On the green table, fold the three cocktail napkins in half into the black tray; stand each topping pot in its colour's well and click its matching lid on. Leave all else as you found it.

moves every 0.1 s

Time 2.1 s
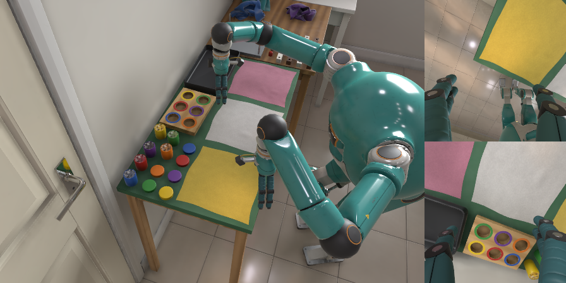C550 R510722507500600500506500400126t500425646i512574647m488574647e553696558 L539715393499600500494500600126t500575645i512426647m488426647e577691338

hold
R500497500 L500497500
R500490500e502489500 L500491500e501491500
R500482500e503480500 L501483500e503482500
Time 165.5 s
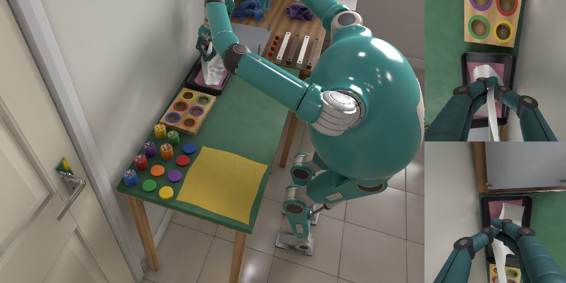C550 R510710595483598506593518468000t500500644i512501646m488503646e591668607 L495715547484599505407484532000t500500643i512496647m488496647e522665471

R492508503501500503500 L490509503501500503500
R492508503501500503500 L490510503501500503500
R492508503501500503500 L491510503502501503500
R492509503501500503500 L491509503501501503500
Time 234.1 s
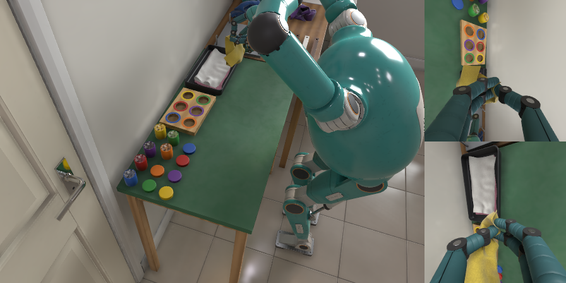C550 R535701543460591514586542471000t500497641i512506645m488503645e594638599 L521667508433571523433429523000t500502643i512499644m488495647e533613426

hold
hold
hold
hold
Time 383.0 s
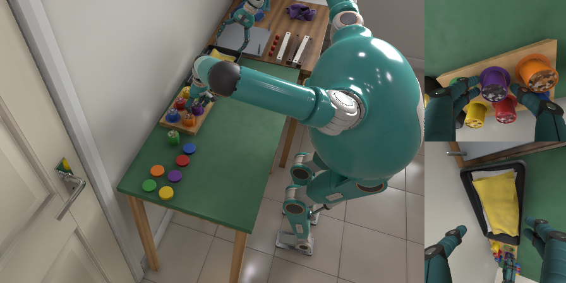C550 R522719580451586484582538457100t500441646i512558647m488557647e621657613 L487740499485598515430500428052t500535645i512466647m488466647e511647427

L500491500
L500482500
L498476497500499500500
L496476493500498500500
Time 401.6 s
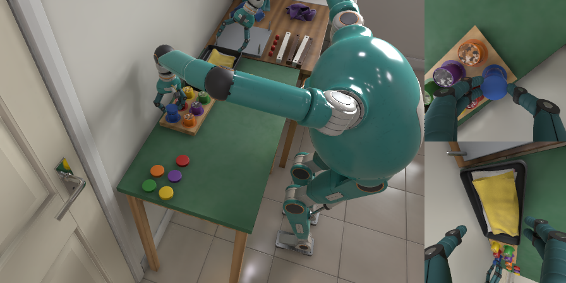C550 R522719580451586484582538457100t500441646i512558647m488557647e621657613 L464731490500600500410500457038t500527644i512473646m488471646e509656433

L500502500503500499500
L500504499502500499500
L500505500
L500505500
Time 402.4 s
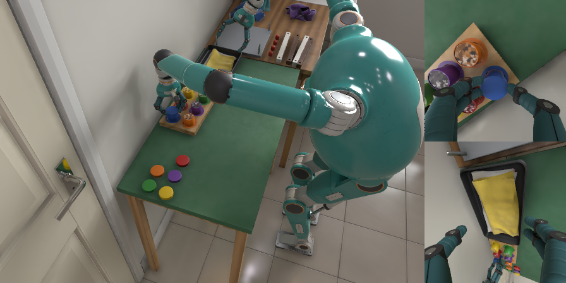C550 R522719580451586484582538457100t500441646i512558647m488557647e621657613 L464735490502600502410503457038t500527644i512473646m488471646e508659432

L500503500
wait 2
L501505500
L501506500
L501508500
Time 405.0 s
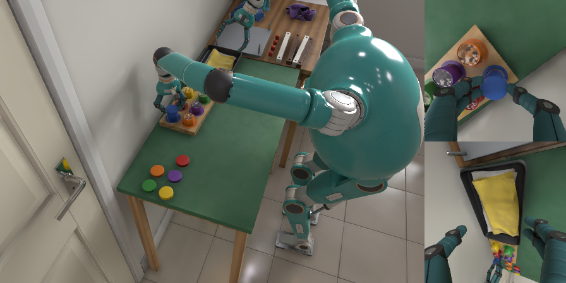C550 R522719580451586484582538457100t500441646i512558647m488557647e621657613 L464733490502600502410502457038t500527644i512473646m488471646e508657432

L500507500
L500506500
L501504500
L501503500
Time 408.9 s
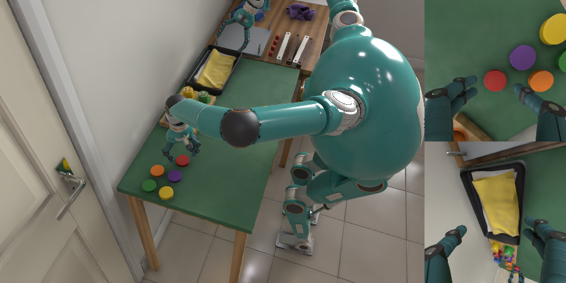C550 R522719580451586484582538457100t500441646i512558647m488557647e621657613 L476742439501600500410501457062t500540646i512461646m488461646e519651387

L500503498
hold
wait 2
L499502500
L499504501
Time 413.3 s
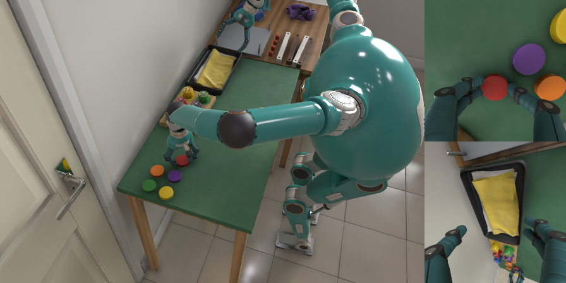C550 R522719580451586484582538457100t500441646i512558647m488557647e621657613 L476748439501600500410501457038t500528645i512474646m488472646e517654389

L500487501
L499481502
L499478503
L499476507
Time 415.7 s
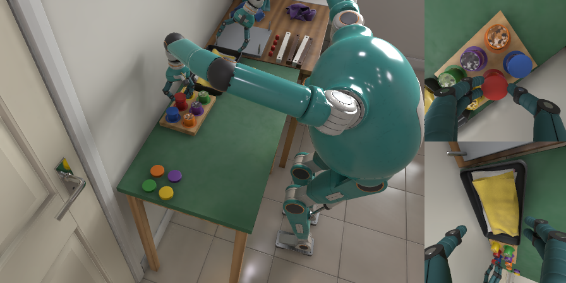C550 R522719580451586484582538457100t500441646i512558647m488557647e621657613 L471729503500600500410500457038t500528645i512474646m488472646e510655441

L499512512
L499507507
L500502502
hold
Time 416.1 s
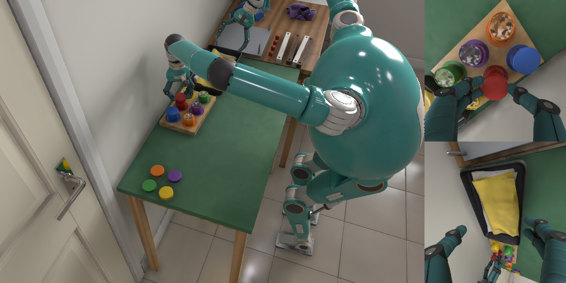C550 R522719580451586484582538457100t500441646i512558647m488557647e621657613 L471732506500600500410500457038t500528645i512474646m488472646e511658445

hold
hold
L500501499502500500500
L500502499e499498497
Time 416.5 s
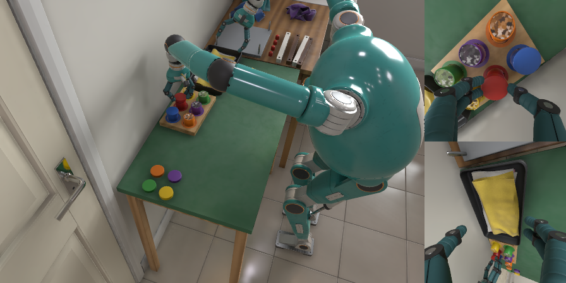C550 R522719580451586484582538457100t500441646i512558647m488557647e621657613 L471732506500600502410501457038t500528645i512474646m488472646e510658444

L500504499e501498498
L500504500501500500500
L500503500
L500504499
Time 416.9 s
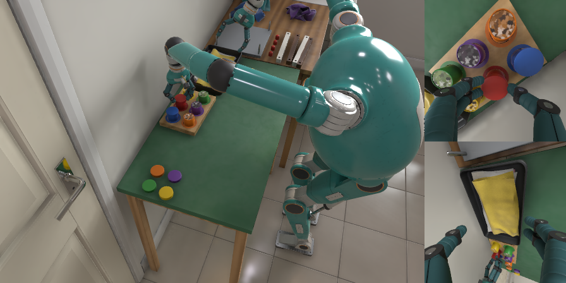C550 R522719580451586484582538457100t500441646i512558647m488557647e621657613 L471734506500600503410501457038t500528645i512474646m488472646e510658443

L500505500
L500505500
L500504500
L500504500
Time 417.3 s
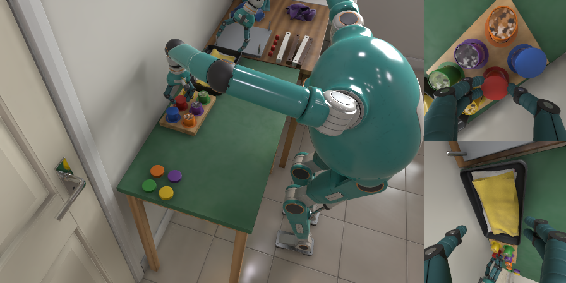C550 R523719580451586484582538457100t500441646i512558647m488557647e621657613 L471735506500600503410501457038t500528645i512474646m488472646e510659444

L500505500
L500506500
L500507500
L500509500
Lt500468487
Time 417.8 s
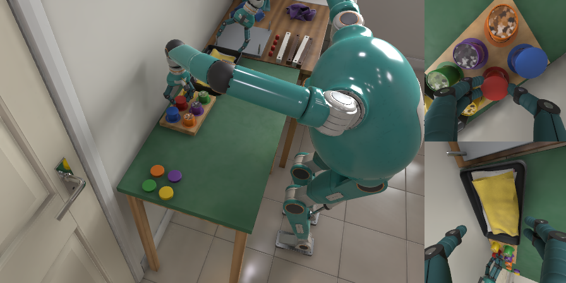C550 R523719580451586484582538457100t500441646i512558647m488557647e621657613 L471736506500600503410501457038t500528644i512474646m488472646e510659444

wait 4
L501509500
L501511500
L501512499
L501512499
L500510499499500499500
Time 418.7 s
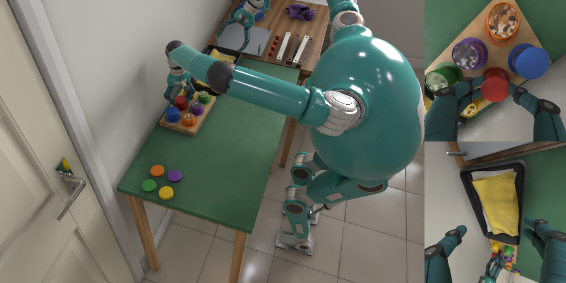C550 R523719580451586484582538457100t500441646i512558647m488557647e621657613 L471737506500600503410501457037t500528644i512475645m488473646e510660443

hold
hold
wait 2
L501505499
L500501499
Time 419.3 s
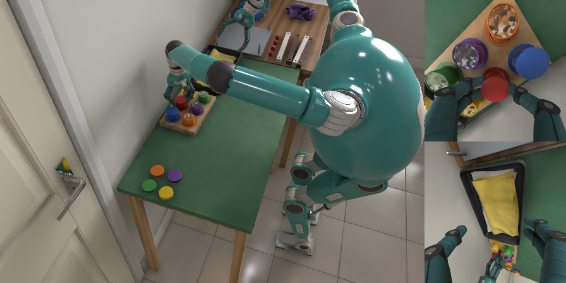C550 R523719580451586484582538457100t500441646i512558647m488557647e621657613 L471736506500600503410501457037t500528644i512475646m488473646e510660444

L500497500
L500493500
L500491500
L500493499
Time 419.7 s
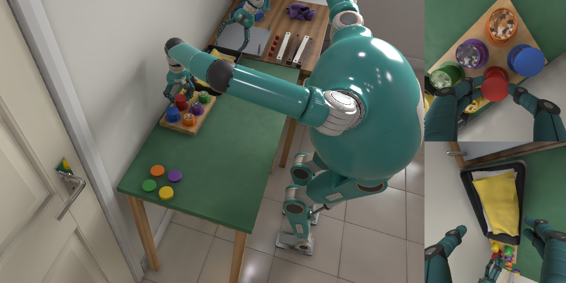C550 R522719580451586484582538457100t500441646i512558647m488557647e621657613 L471734506500600502410501457038t500528644i512475646m488473646e510658444

hold
L500499500
hold
hold
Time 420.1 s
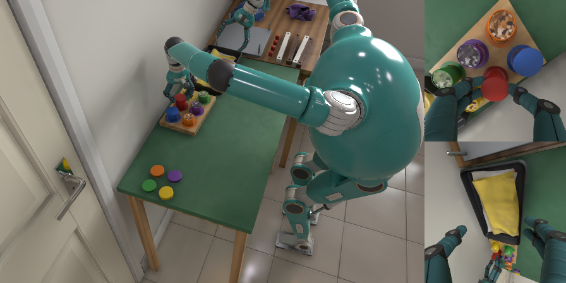C550 R522719580451586484582538457100t500441646i512558647m488557647e621657613 L471733506500600502410501457038t500528644i512475646m488473646e510658443

hold
L500502500502500500500
L500504500503500500500
L500505500
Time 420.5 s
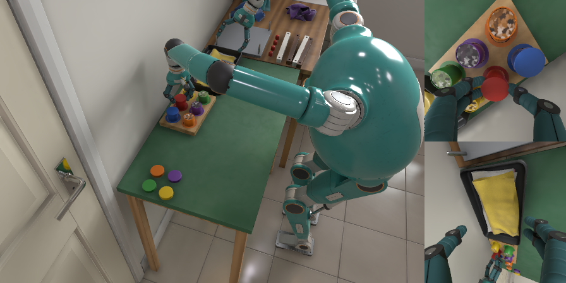C550 R522719580451586484582538457100t500441646i512558647m488557647e621657613 L471734506500600505410503457038t500528644i512475646m488473646e510658442

L500506500
L500506500
L501506500
hold
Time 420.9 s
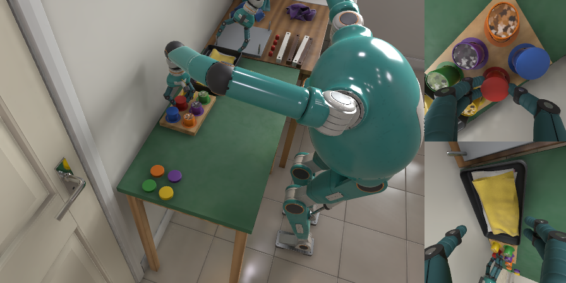C550 R522719580451586484582538457100t500441646i512558647m488557647e621657613 L471736506500600505410502457037t500528644i512475646m488473646e510659442

hold
L500501500
hold
Lt500475491i500519494m500520494
Lt500491498i500507499m500507499
L500500500t500501500i500499500m500499500
Lt500502500i500498500m500498500
Lt500503500i500497500m500497500
Lt500503500i500497500m500496500
Lt500509500i500489500m500491500
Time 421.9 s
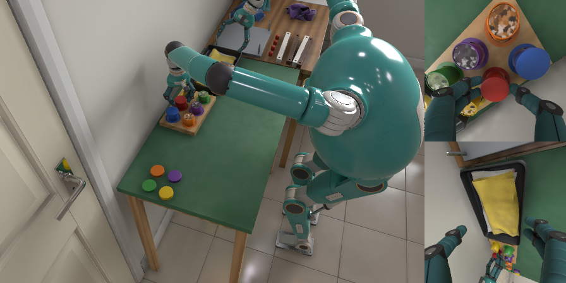C550 R522719580451586484582538457100t500441646i512558647m488557647e621657613 L471736506501600505410503457047t500533645i512470646m488468646e510659442

Lt500507500i500490500
hold
hold
L500492500t500501501
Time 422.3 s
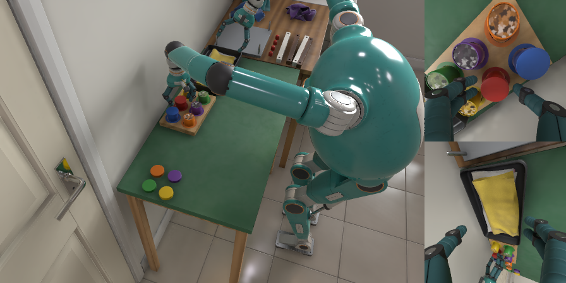C550 R522719580451586484582538457100t500441646i512558647m488557647e621657613 L471736506501600505410503457061t500539645i512461646m488461646e510659442

L500484499
L500481496
L499484490
L499488481499500500500
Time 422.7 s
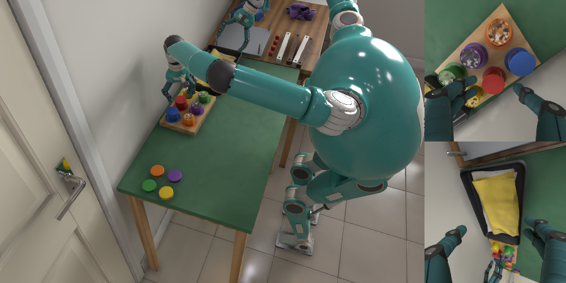C550 R522719580451586484582538457100t500441646i512558647m488557647e621657613 L471729503500600505410502457062t500540646i512461646m488461646e510655439

L500493474
L500497469
L500499467499500500500
L500500465
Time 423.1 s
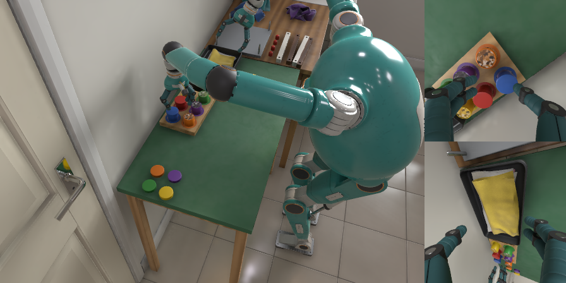C550 R522719580451586484582538457100t500441646i512558647m488557647e621657613 L471727489500600503410502457062t500540646i512461646m488461646e509652427

L499500464e503491471
L499500461e504493468
L500500459499500500500e505495467
L500501457
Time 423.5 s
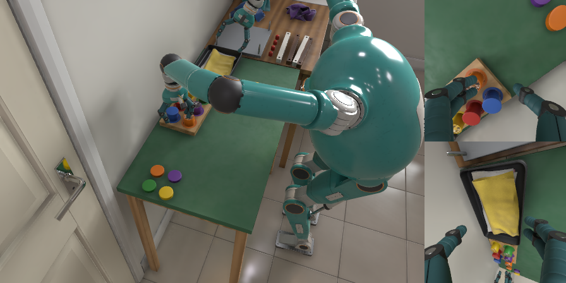C550 R522719580451586484582538457100t500441646i512558647m488557647e621657613 L471728471500600503410501457062t500540646i512461646m488461646e511649413

L500501457499500500500
L500500458
L500501459498500499500
L500501460
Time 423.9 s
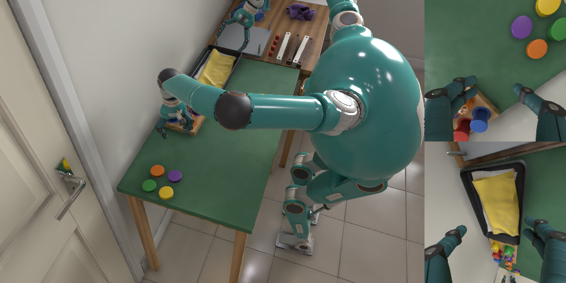C550 R522719580451586484582538457100t500441646i512558647m488557647e621657613 L470728453500600501410501457062t500540646i512461646m488461646e515648398

L500501462
L500502464499500500500
L499502467e510500480
L500502471e510498483
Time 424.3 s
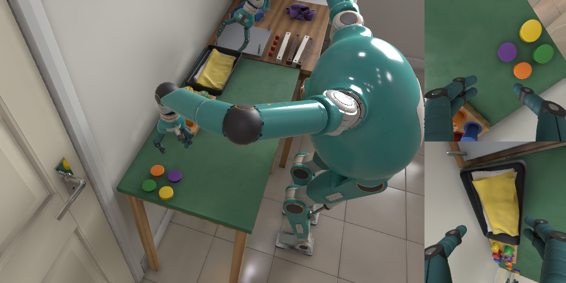C550 R522719580451586484582538457100t500441646i512558647m488557647e621657613 L470729437500600501410501457062t500540646i512461646m488461646e520649387

L500503474
L500509477499500500500
L500516479
L500521482
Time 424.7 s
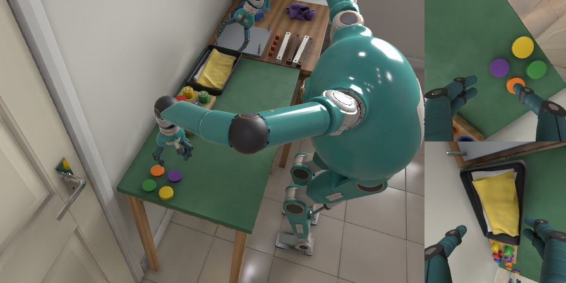C550 R522719580451586484582538457100t500441646i512558647m488557647e621657613 L470734428500600500410500457062t500540646i512461646m488461646e522650382

L500522485
L500520487
L500517489
L500510494
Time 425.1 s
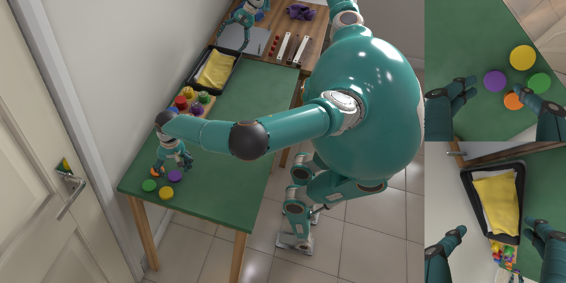C550 R522719580451586484582538457100t500441646i512558647m488557647e621657613 L470742422501600500410500457062t500540646i512461646m488461646e523654379

hold
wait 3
L499501501
L499503501
L499505502
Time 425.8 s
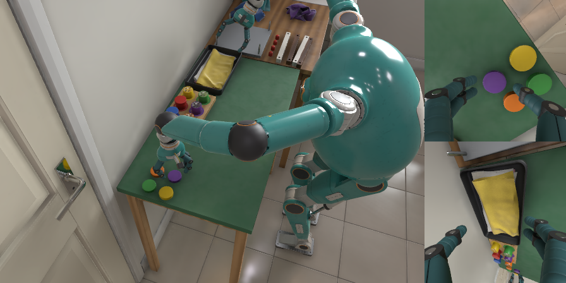C550 R522719580451586484582538457100t500441646i512558647m488557647e621657613 L470743423500600500410500457062t500540646i512461646m488461646e522654380

L500506501
L500507501
L500507500
L500506500
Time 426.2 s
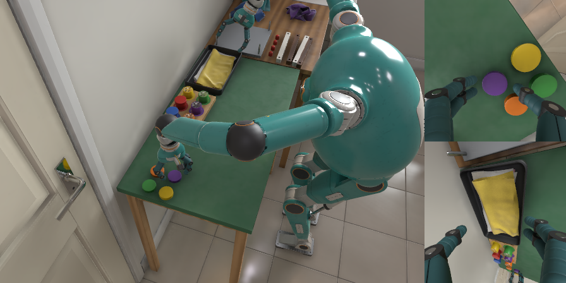C550 R522719580451586484582538457100t500441646i512558647m488557647e621657613 L470746423500600500410500457062t500540646i512461646m488461646e521655380

L500506500
L500506500
L500504500
L500502500
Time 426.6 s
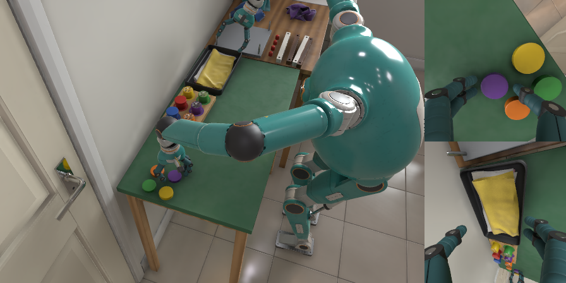C550 R522719580451586484582538457100t500441646i512558647m488557647e621657613 L470748423500600500410500457062t500540646i512461646m488461646e521656381

hold
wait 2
Lt500495500i500505501m500505501
hold
Lt500495500i500505500m500505500
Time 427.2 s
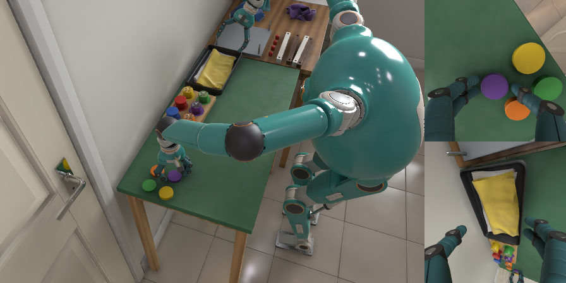C550 R522719580451586484582538457100t500441646i512558647m488557647e621657613 L470748423500600500410500457054t500536646i512465647m488464647e521656381

Lt500495500i500505500m500505500
Lt500495500i500505500m500505500
Lt500495500i500505500m500505500
Lt500495500i500505500m500505500
Lt500494500i500505500m500505500
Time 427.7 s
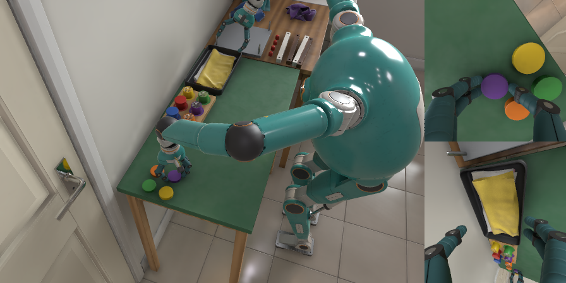C550 R522719580451586484582538457100t500441646i512558647m488557647e621657613 L470748423500600500410500457043t500531646i512471647m488471647e521656381

Lt500494498i500504499m500504499
Lt500481493i500514496m500514496
Lt500469487i500523492m500523492
Lt500466485i500527490m500526491
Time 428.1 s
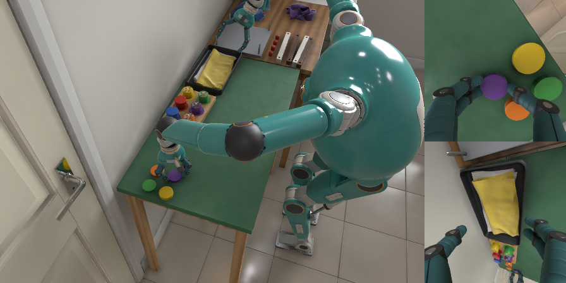C550 R522719580451586484582538457100t500441646i512558647m488557647e621657613 L470748423500600500410500457039t500528645i512472646m488472646e521656381

Li500528490m500527490
Lm500527491
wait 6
L500493500
L500486500
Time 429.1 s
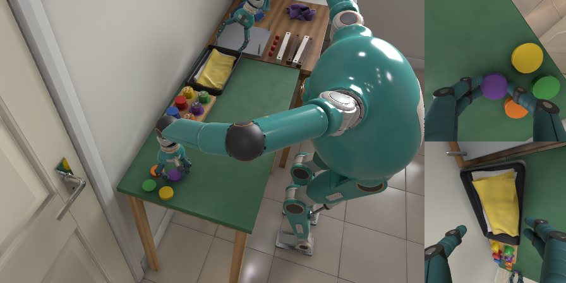C550 R522719580451586484582538457100t500441646i512558647m488557647e621657613 L470746423500600500410500457039t500528645i512472646m488472646e521656381

L500482501
L500480502
L501477506
L502475511e502489503
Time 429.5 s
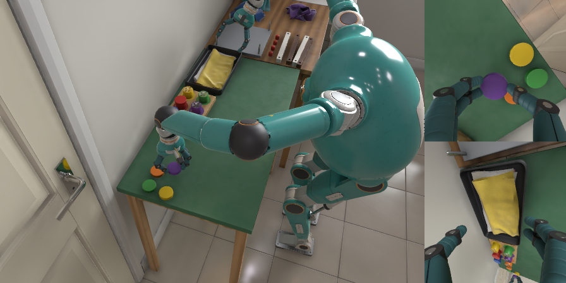C550 R522719580451586484582538457100t500441646i512558647m488557647e621657613 L470737425500600500410500457039t500528645i512472646m488472646e523653379

L503475517e500489506
L504477521e499489508
L505484523
L505491524
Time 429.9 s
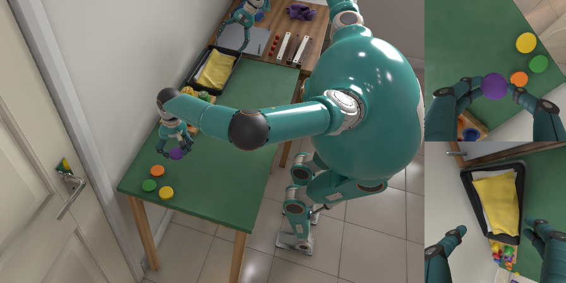C550 R523719580451586484582538457100t500441646i512558647m488557647e621657613 L472728434500600500410500457039t500528645i512472646m488472646e522648383

L506495526
L506497528
L506499531
L507499534
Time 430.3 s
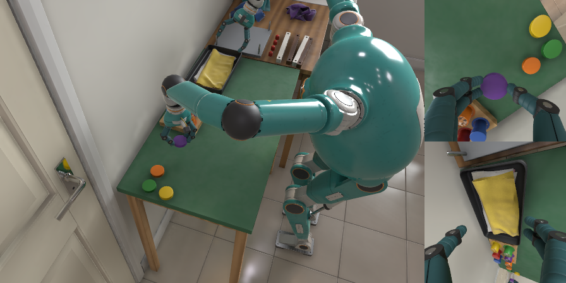C550 R522719580451586484582538457100t500441646i512558647m488557647e621657613 L475727447500600500410500457039t500528645i512472646m488472646e519647390

L508499535
L508499536e491495526
L508499538501500500500e492495527
L508499538e492497528
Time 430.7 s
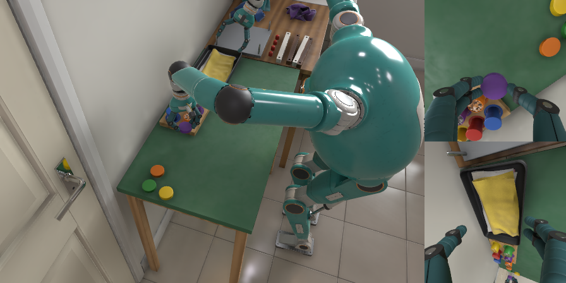C550 R522719580451586484582538457100t500441646i512558647m488557647e621657613 L479727463500600500410500457039t500528645i512472646m488472646e515645401

L508500537
L508499537
L508500535
L507499533
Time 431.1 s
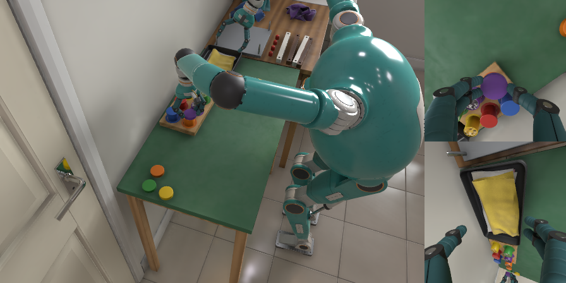C550 R522719580451586484582538457100t500441646i512558647m488557647e621657613 L482726479500600500410500457039t500528645i512472646m488472646e512645413

L507500531
L506500529
L505500526
L505501523
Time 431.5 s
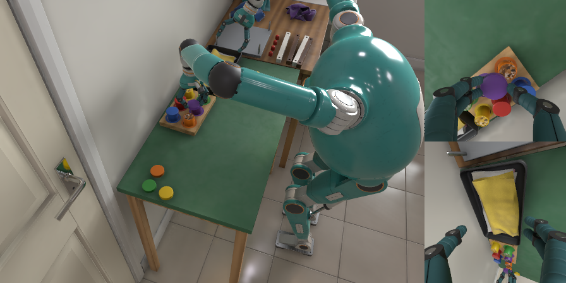C550 R522719580451586484582538457100t500441646i512558647m488557647e621657613 L485726491500600500410500457039t500528645i512472646m488472646e511646424

L505504519
L504508517
L503511514
L503511512
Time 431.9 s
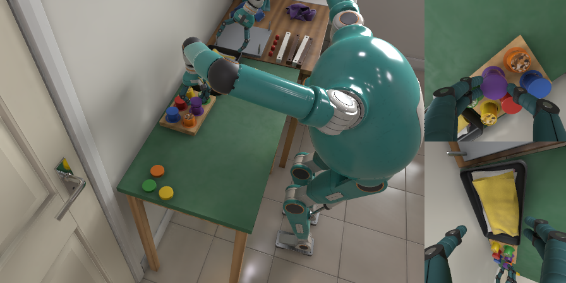C550 R522719580451586484582538457100t500441646i512558647m488557647e621657613 L487730498500600500410500457039t500528645i512472646m488472646e511648431

L501506507
hold
L500500500
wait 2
L500501500501500499500
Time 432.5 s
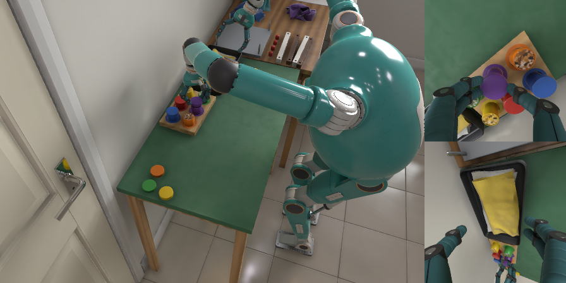C550 R522719580451586484582538457100t500441646i512558647m488557647e621657613 L487731499500600500410500457039t500528645i512472646m488472646e511649433

L500503499
L500505499
L500506500
L500506500
